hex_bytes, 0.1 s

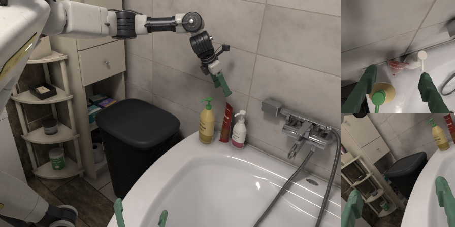R -65 688 597, -8 7 99, 92 38 5, 124. L 244 597 1203, 46 87 18, 36 0 -93, 73. Camera 892, 1 52 85, 100 -3 0

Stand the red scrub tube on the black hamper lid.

79982E8068008008000007D2807858800800800697
